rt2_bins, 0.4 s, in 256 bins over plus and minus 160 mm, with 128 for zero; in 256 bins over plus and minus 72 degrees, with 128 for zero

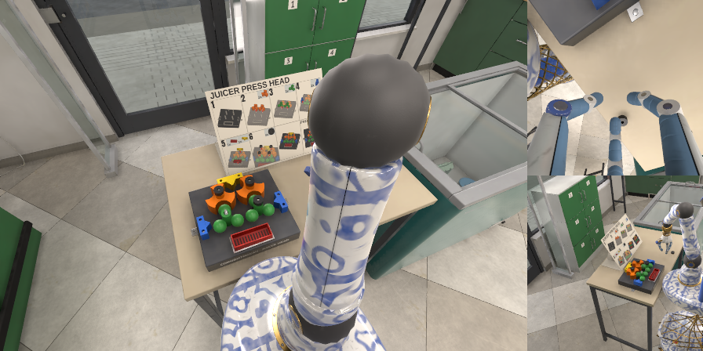R 304 -205 97, 0 1 -100, 52 -85 -1, 41, tips 0 -28 147, 25 14 147, -24 14 146. Base. Head -21 51. Camera 12 125 693, 59 -22 -78, -35 -94 0

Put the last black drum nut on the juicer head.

0 109 71 103 128 128 190 182 128 128 128 128 128 128 128 128 128 128 128 128 128 128
